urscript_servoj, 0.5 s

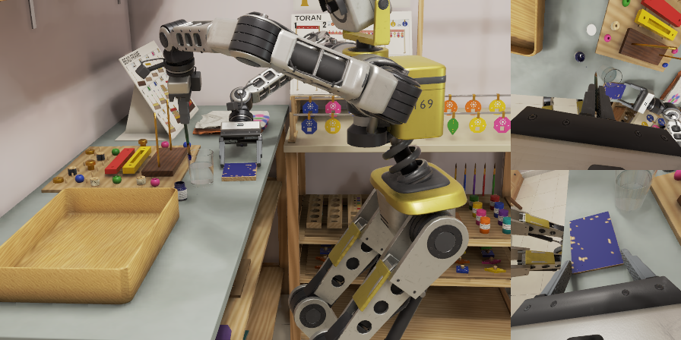R joints 85 99 -113 115 -47 52 -92, 300 -301 17, 13 73 -67, 98 -18 0, 89. L joints 116 4 -105 74 -52 71 53, 451 -90 205, -4 -30 -95, -17 -94 30, 5. Torso joints 317. Base. Camera 506 1539 591, -13 -94 -31, -99 14 -4
servoj([1.4753, 1.7226, -1.9653, 2.0129, -0.8185, 0.9040, -1.5988]) # right
rq_move(49) # right
servoj([2.0234, 0.0741, -1.8380, 1.2859, -0.9000, 1.2398, 0.9199]) # left
rq_move(243) # left
set_torso([0.317])
set_base([0.000, 0.000, 0.0000])

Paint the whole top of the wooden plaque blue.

rq_move(72) # right
servoj([1.9289, 0.1380, -1.7874, 1.6315, -0.9551, 0.7714, 1.1190]) # left
rq_move(255) # left
set_base([0.000, 0.000, 0.0003])
